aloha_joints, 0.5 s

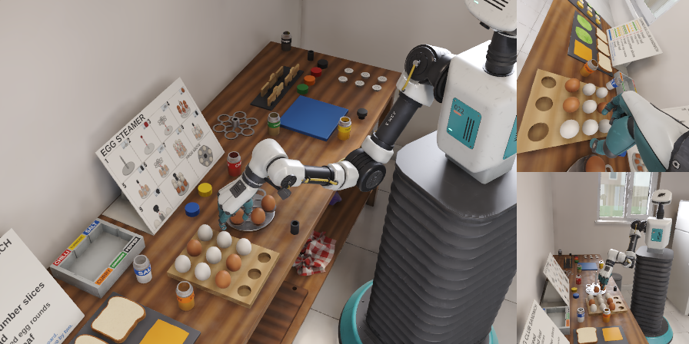R joints 29 2 94 -5 -83 -5, 571 -274 126, -1 -16 -99, 100 0 -1, 33, tips 15 13 124, 15 80 125, 7 43 74, -10 40 66, -21 39 60. Torso joints 325. Base. Camera 1076 674 1268, -39 -63 -67, -85 53 -1
[0.500, 0.037, 1.648, -0.094, -1.456, -0.085, 0.35, 0.015, 0.013, 0.124, 0.015, 0.080, 0.125, 0.007, 0.043, 0.074, -0.010, 0.040, 0.066, -0.021, 0.039, 0.060, 0.325, 0.000, 0.000, 0.000]

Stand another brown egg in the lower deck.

[0.565, -0.034, 1.536, -0.117, -1.404, 0.108, 0.35, 0.015, 0.013, 0.124, 0.015, 0.080, 0.125, 0.007, 0.043, 0.073, -0.010, 0.040, 0.066, -0.021, 0.039, 0.059, 0.325, 0.000, 0.000, 0.000]
